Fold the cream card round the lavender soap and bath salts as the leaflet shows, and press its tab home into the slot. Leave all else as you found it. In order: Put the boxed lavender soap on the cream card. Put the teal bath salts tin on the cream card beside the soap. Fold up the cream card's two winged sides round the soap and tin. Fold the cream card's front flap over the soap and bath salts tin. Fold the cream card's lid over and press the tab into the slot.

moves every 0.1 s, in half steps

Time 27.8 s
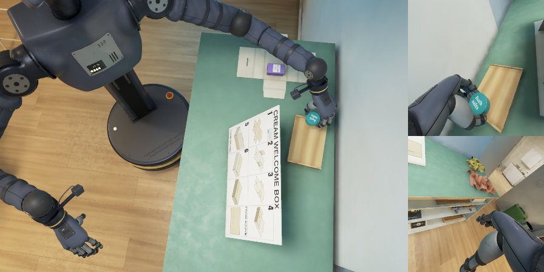C573 R394743244500600500555500416096t515488623i521606624m504606625r487607622l472604602e307708297 L590758349494600494434501575043t515485625i521425626m504427626r487432622l472431609e521716425

L483494606501474502500
L480494606501474502500
L476496603501474502500
L471498602500476500500
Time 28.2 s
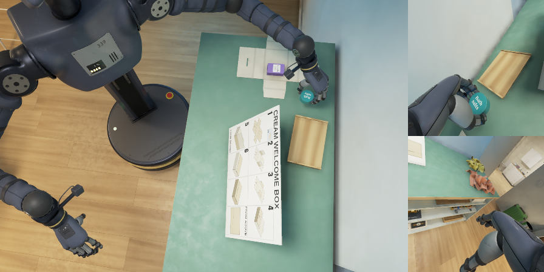C573 R394743244500600500555500416096t515488623i521606624m504606625r487607622l472604602e307708297 L586757371495600493421500561043t515485625i521425626m504427626r487432622l472431609e515713448

L468500602500476500500
L465502601501474502500
L462504600501474502500
L458506601501474502500
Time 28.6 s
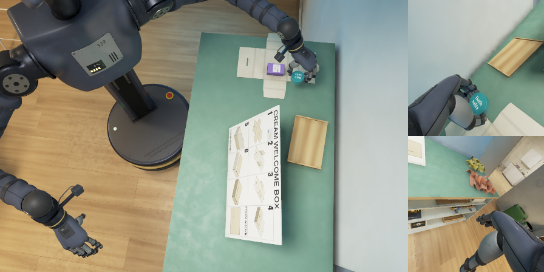C573 R394743244500600500555500416096t515488623i521606624m504606625r487607622l472604602e307708297 L579757392497600492411501546043t515485625i521425626m504427626r487432622l472431609e502714464

L455508600501474502500
L451510598501472502500
L445514595501472502500
L445520588501474502500
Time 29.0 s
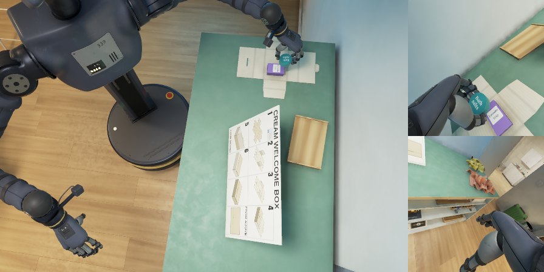C573 R394743244500600500555500416096t515488623i521606624m504606625r487607622l472604602e307708297 L568759413498600491404501528043t515485625i521425626m504427626r487432622l472431609e483719473

L455524567501474502500
L469524541501476502500t500488498m501504499
L485518517501484502500
hold
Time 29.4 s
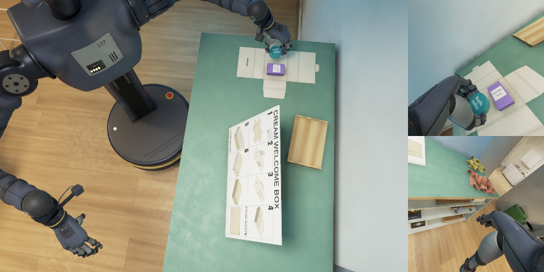C573 R394743244500600500555500416096t515488623i521606624m504606625r487607622l472604602e307708297 L561763423499600491401500512043t515485624i521425626m504427626r487432622l472431609e471723475

L500502500
hold
L499502503
L500516504
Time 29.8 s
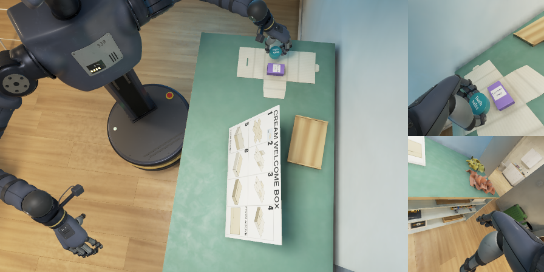C573 R394743244500600500555500416096t515488623i521606624m504606625r487607622l472604602e307708297 L561763423499600491401500511043t515485624i521425626m504427626r487432622l472431609e471724475

L502532506
L500542504
L502542503
L501534502
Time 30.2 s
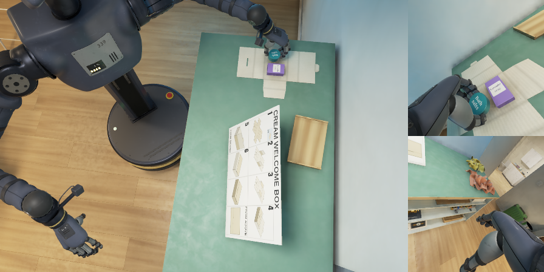C573 R394743244500600500555500416096t515488623i521606624m504606625r487607622l472604602e307708297 L562771424498600491401500512043t515485624i521425626m504427626r487432622l472431609e470726473

L500524500t501491499i500506499m500503499
L499512498t500497500i500502500m500501500
L500504500t500501500i500499500m500499500r500499500l500499500
Lt500502500i500498500m500498500r500497500l500497500
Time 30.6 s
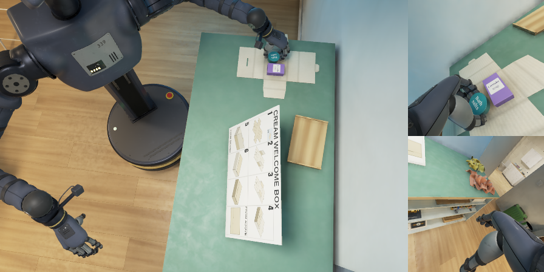C573 R394743244500600500555500416096t515488623i521606624m504606625r487607622l472604602e307708297 L562774424499600491401500512045t515486624i522425626m504427626r487432622l472431609e469727473

Lt500503500i500496500m500496500r500496500l500496500
Lt500504500i500496500m500495500r500495500l500495500
Lt500508500i500490500m500489500r500483500l500483500
Lt500505500r500486500
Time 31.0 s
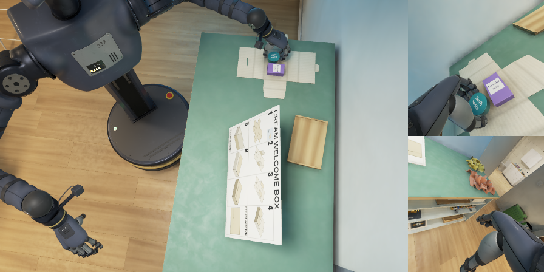C573 R394743244500600500555500416096t515488623i521606624m504606625r487607622l472604602e307708297 L562774424499600491401500512056t515491624i522419626m504420626r487424622l472422610e469727473

Lt500502500r500489500
hold
Li499500500
hold
hold
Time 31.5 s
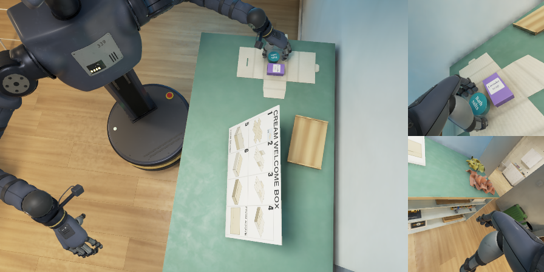C573 R394743244500600500555500416096t515488623i521606624m504606625r487607622l472604602e307708297 L562774424499600491401500512064t514493624i521414626m504414626r487413622l472411609e469727473

L500478500t501508500i500492500m500491500r500491500l501493498
L504454500500502500500t501517499i500483499m500483499r500483500l500487495
L523442495502512499500m500484499l500488495
L545448488502522499500m500491500l500492496
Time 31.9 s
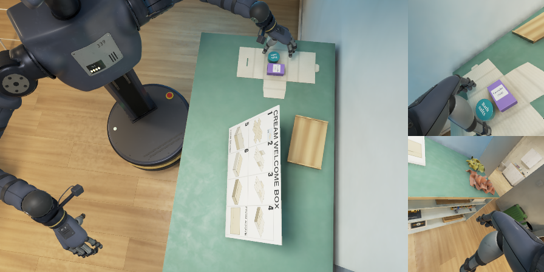C573 R394743244500600500555500416096t515488623i521606624m504606625r487607622l472604602e307708297 L565765423499600492401500517096t515509624i521397625m504398625r487397622l472399604e472724474

L566474484502530499500m500497500e574460504
L581502481502534499500e583462492
L582526480502534499500
L578538481501534497500
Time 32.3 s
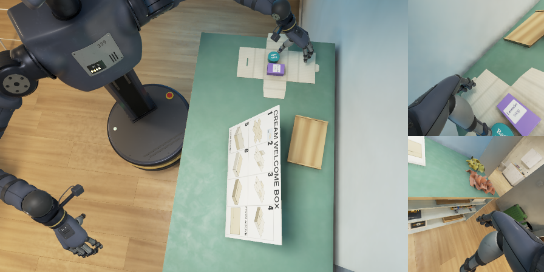C573 R394743244500600500555500416096t515488623i521606624m504606625r487607622l472604602e307708297 L581767419497600494409500541096t515510623i521397625m504396625r487396622l473398603e489716473

L560546485501534497500
L540548491501532497500
L517542496501520497500
L504528500501508497500
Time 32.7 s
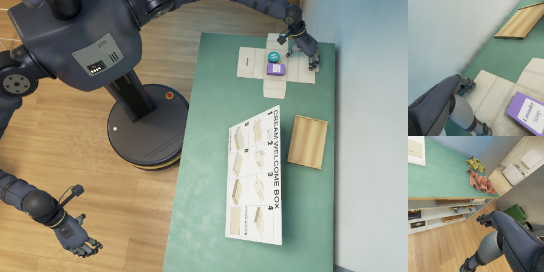C573 R394743244500600500555500416096t515488623i521606624m504606625r487607622l472604602e307708297 L589775417497600495417501556096t515510623i521397625m504396625r487396622l473398603e499715466

L499514498
L497508499
hold
hold
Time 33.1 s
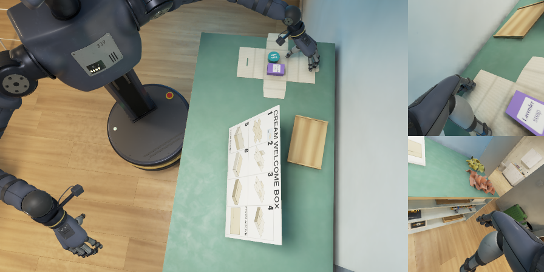C573 R394743244500600500555500416096t515488623i521606624m504606625r487607622l472604602e307708297 L589776417499600495418502557096t515510623i521397625m504397625r487396622l473398603e499716466

L479504497501502502500
L461504492m501499501
L467504493
hold
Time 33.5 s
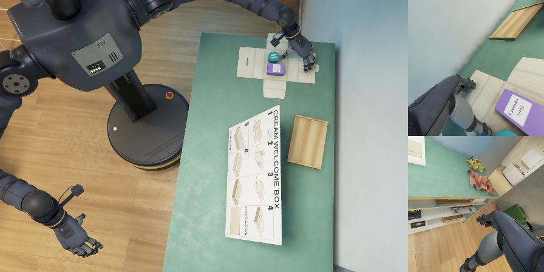C573 R394743244500600500555500416096t515488623i521606624m504606625r487607622l472604602e307708297 L583776416499600495418502558096t515510623i521397625m504394625r487396622l473398603e495716468

hold
Lm501503501
R504500502 L498502501
R520502516 L500488500m500503500
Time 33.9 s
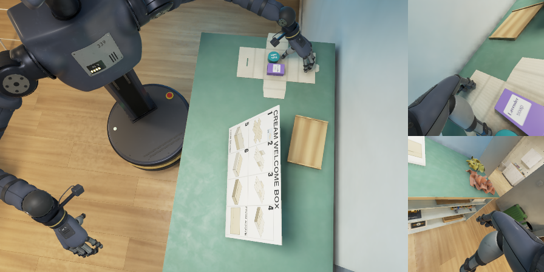C573 R394743245500600500555500416096t515488623i521606624m504606625r487607622l472604602e308709297 L583776416499600495418502558096t515510623i521397625m505395626r487396622l473398603e495716468

R540504529 L502472499m500504500
R562506544 L504452500501492502500m500501500
R572510553500502500500 L503444505501484502500m500499500
R578510559500504500500 L495444515503478501500
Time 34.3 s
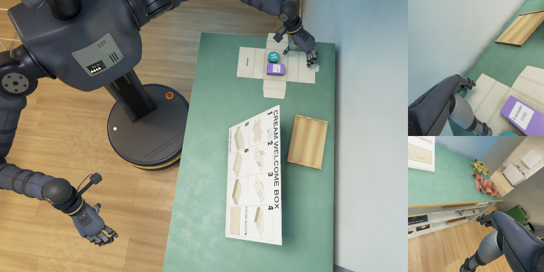C573 R407745254500600500554500416096t515488623i521606624m504606625r487607622l472604602e317716295 L584766417498600496414501551096t515510623i521397625m504397626r487396622l473398603e495713470

R578510562500504500500 L486450526503478501500
R577510560 L476468537503478501500
R578508559500502500500 L468484547502478499500
R578508559500504500500 L464494552502476499500
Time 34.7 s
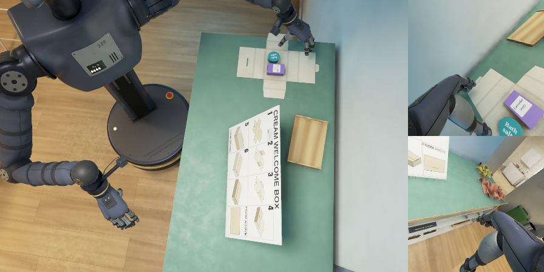C573 R422747266500600500552500415096t515488623i521606624m504606625r487607622l472604602e333726294 L579760424499600497408500538096t515510623i521397625m504396626r487396622l473398603e488714475

R578510559 L464498552503476501500
R578510559500502500500 L463500550503478501500
R575510557500504500500 L464502547503478501500e453504516
R561508546 L470502538503478501500
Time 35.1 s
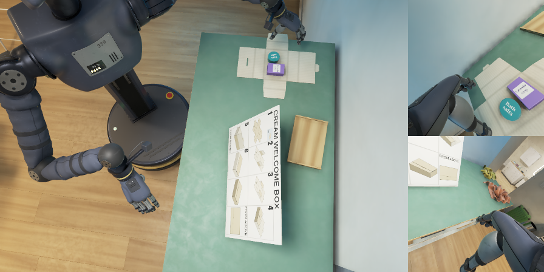C573 R440749279500600500549500413096t515488623i521606624m504606625r487607622l472604602e352733296 L571760436500600499402500520096t515510623i521397625m504396626r487396622l473398603e477716479

R542506532500502500500 L481500526503480501500
R520504516 L490500514503486501500
hold
R500500500500500500500
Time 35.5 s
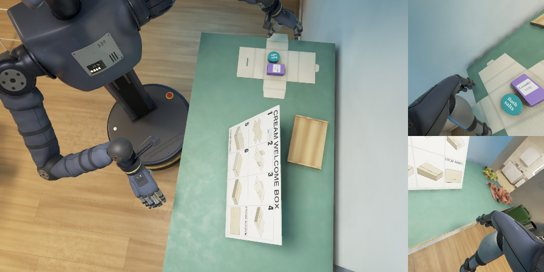C573 R444750282500600500549500413096t515488623i521606624m504606625r487607622l472604602e358734297 L569760438500600500401500511096t515510623i521397625m504396626r487396622l473398603e474717479

hold
hold
L502500499
L501500494 B500500501
R501500502 L500500496500502500500 B500500503
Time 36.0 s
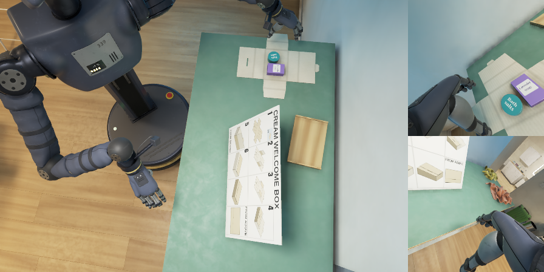C573 R444749282500600500549500413096t515488623i521606624m504606625r487607622l472604602e359734297 L569760438500600500401500512096t515510623i521397625m504396626r487396622l473398603e474717479

R504500502 L501500497 B500500504
R506500501 L502500496 B499500505
R504500502500498500500 L504500491 B499500506
R504500502 L502500489500502500500 B499500507
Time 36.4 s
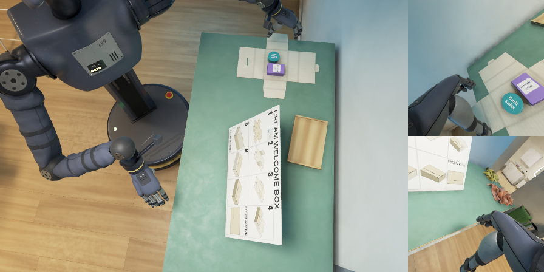C573 R447749284500600500550500414096t515488623i521606624m504606625r487607622l472604602e361734297 L569760439500600500401500511096t515510623i521397625m504396626r487396622l473398603e474717480

L503498486 B499500508
R503500501 L506500482500502500500 B499500509
R504500502 L506500480500504500500 B499500510
R504500502500498500500 L505500478 B499500511
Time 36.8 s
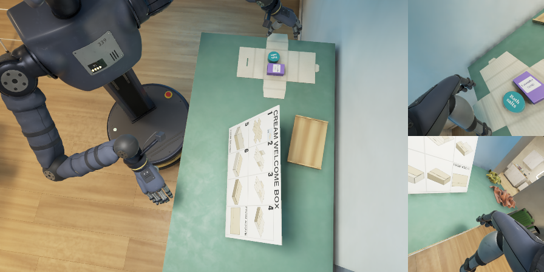C573 R450749286500600500553500415096t515488623i521606624m504606625r487607622l472604602e364735297 L569760440500600500401500511096t515510623i521397625m504396626r487396622l473398603e474717481

R503500501 L506500475500504500500 B499500511
R503500501 L506500471499504498500 B499500512
R503500501 L507498468499504498500 B499500513
R504500503 L508500468500506500500 B499500515
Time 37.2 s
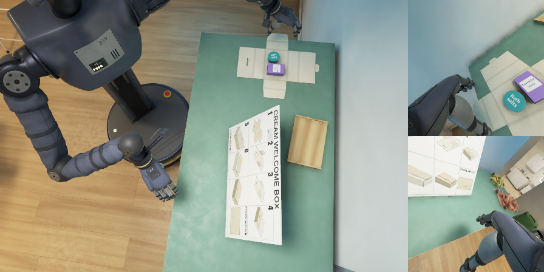C573 R454750288500600500557500418096t515488623i521606624m504606625r487607622l472604602e368735296 L568760441500600500400500510096t515510623i521397625m504396626r487396622l473398603e474718483

R504498503 L510500467500506500500 B498500516
R504498503500498500500 L511500465500506500500 B498500516
L509498461500506500500 B498500517
R501500502 L510498457500506500500 B498500517
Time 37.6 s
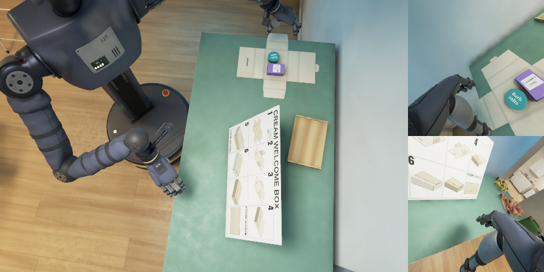C573 R460749292500600500561500421096t515488623i521606624m504606625r487607622l472604602e373734295 L568760443500600500400500510096t515510623i521397625m504396626r487396622l473398603e474718485

R503500501 L512500456500506500500e530494492 B498500518
R503500501 L514500454500506500500 B498500519
R503500503e502496495 L513500455500508500500 B498500520
R503500503500498500500 L512500453498508501500 B498500521
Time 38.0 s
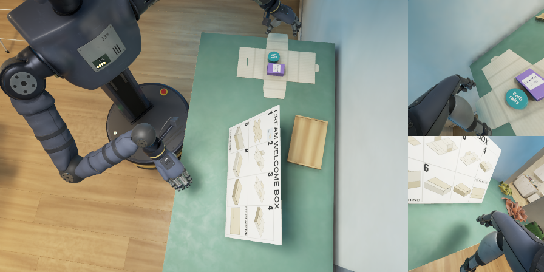C573 R466749297500600500566500425096t515488623i521606624m504606625r487607622l472604602e379734295 L568760443500600500400500509096t515510623i521397625m504396626r487396622l473398603e475717489

L513500449498508501500 B498500521
R501500502 L515498447500508500500 B498500522
L515500445500508500500 B498500522
R503500501 L514500446499508498500 B497500523
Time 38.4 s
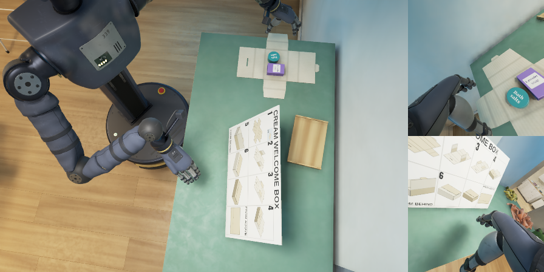C573 R472749303500600500571500430096t515488623i521606624m504606625r487607622l472604602e385734294 L568760444499600500400499508096t515510623i521397625m504396626r487396622l473398603e477716491

L515498444499508498500 B497500523
R501500502 L514498441500510500500 B498500524
R501500502 L517500440500510500500 B498500524
L518502439500510500500 B497500524
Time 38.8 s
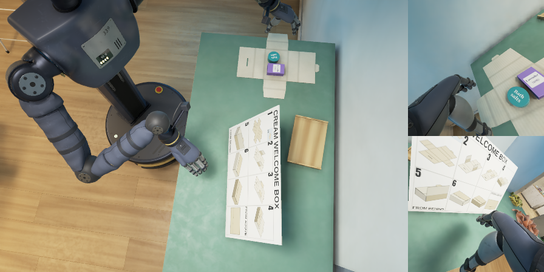C573 R478749310500600500576500435096t515488623i521606624m504606625r487607622l472604602e392734295 L568760445500600500400500508096t515510623i521397625m504396626r487396622l473398603e478715494

L517500440498510501500 B497500525
R500498502500498500500 L516496440498510500500 B497500525
L517498439500508498500 B497500526
L519500435500510498500e536506468 B498500525
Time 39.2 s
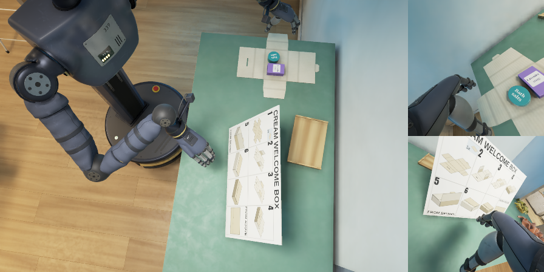C573 R484749318500600500581500441096t515488623i521606624m504606625r487607622l472604602e399734296 L567760446500600500400500508096t515510623i521397625m504396626r487396622l473398603e478716495

L518502435500510500500e536508467 B498500526
L519500434500510500500e534512464 B497500526
L516500433498510500500e533516461 B497500526
L518498435498510500500e531514460 B497500525
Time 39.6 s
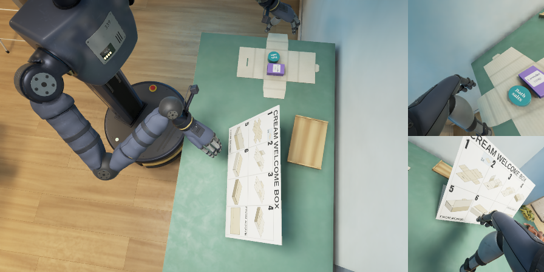C573 R489749325500600500585500448096t515488623i521606624m504606625r487607622l472604602e406734297 L567760446499600500400499508096t515510623i521397625m504396626r487396622l473398603e477719494

L519498434500510498500 B497500526
L520498432500510498500 B497500526
L517500435500510500500 B498500526
L519500435500510500500 B498500525
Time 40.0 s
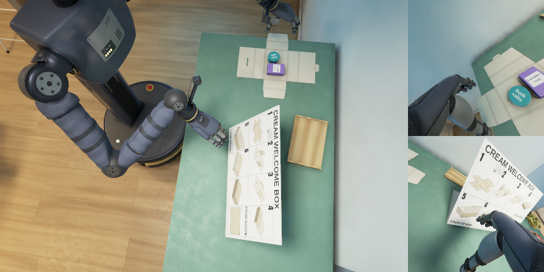C573 R493749334500600500589500454096t515488623i521606624m504606625r487607622l472604602e413734299 L567760446500600500400500507096t515510623i521397625m504396626r487396622l473398603e476722492

L518500433500512500500 B497500525
L517500432500512500500 B497500525
L516498436500510498500 B497500525
L517498436500508498500 B498500525
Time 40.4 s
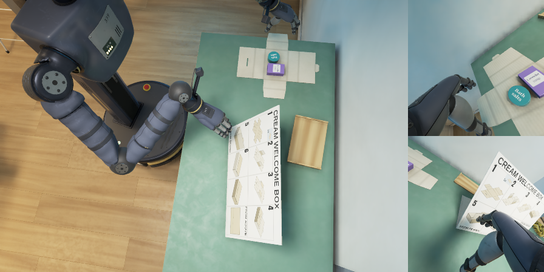C573 R497749342500600500592500461096t515488623i521606624m504606625r487607622l472604602e420734302 L567760446500600500400500508096t515510623i521397625m504396626r487396622l473398603e475724489

L519500437500510500500e530500461 B498500524
R500500498 L518500437500510500500 B498500524
R498500498 L517500437498510500500 B497500523
L516500439498510500500 B497500523
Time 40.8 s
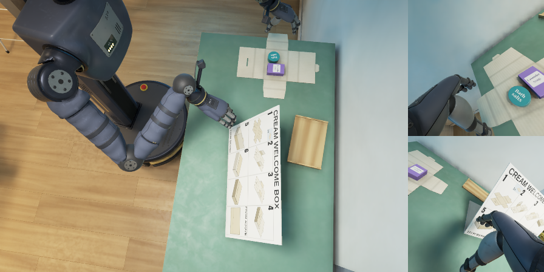C573 R500749350500600500595500468096t515488623i521606624m504606625r487607622l472604602e426734305 L567760445500600500400500508096t515510623i521397625m504396626r487396622l473398603e474725487

R498500498 L517498440500510500500 B497500522
R500500498500502500500 L516498442500508500500 B498500522
R500500498 L517500442500508498500 B498500521
R498500498 L515500444500508498500 B498500521
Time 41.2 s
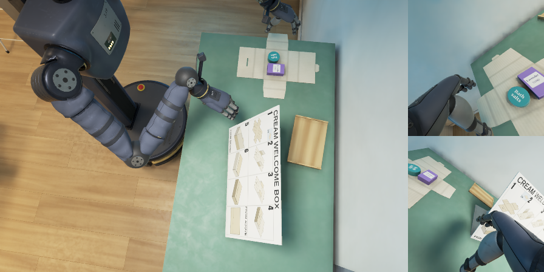C573 R502749356500600500596500472096t515488623i521606624m504606625r487607622l472604602e431734308 L567760445499600500400499508096t515510623i521397625m504396626r487396622l473398603e473725484

L514500446500508500500 B498500520
L514498448500508500500 B498500519
R498500498 L515500448500508500500 B498500518
R499500496 L513498450500508500500 B498500518
